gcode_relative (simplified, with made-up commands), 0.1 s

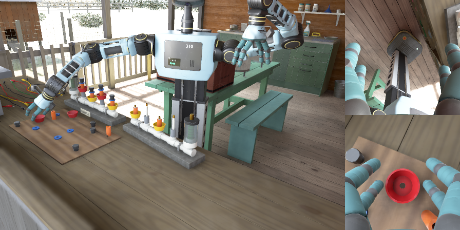R 467 -647 927, 2 -65 -76, -100 -3 0, 62, tips 18 -38 131, 19 40 131, -19 40 131, -19 -38 131. L 349 339 1254, 0 0 -100, 64 -77 0, 112, tips 19 66 131, 19 -66 131, -19 -66 131, -19 66 131. Base. Camera 1413 355 1465, -88 -27 -40, -31 95 3

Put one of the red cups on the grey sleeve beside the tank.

T1 G91 G1 X-0.2 Y0.3 Z0.1 A0.0 B0.0 C0.0 S54.6
T1 M100 (thumb) 0.0 2.4 0.0
T1 M100 (ring) 0.0 2.4 0.0
